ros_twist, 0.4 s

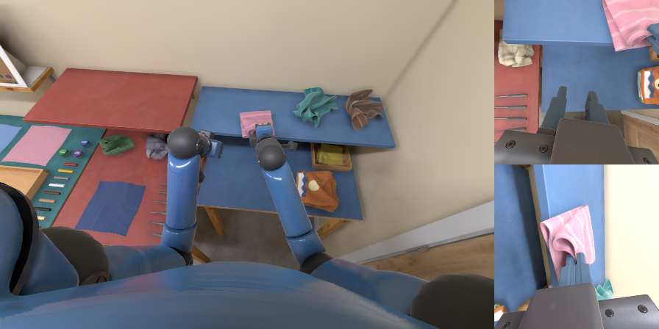R 606 16 1165, 86 19 -48, 47 11 88, 3. L 492 160 1180, 53 -9 -84, -17 -99 0, 30. Base. Camera 97 7 1754, 51 6 -86, 11 -99 0

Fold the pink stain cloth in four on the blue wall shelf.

right_twist: {linear: {x: -0.020, y: 0.007, z: -0.022}, angular: {x: 0.03, y: -0.11, z: 0.00}}
right_gripper: {position: 0.000}
left_twist: {linear: {x: 0.000, y: 0.000, z: 0.000}, angular: {x: 0.00, y: 0.00, z: 0.00}}
left_gripper: {position: 0.030}
cmd_vel: {linear: {x: 0.000, y: 0.000}, angular: {z: 0.000}}
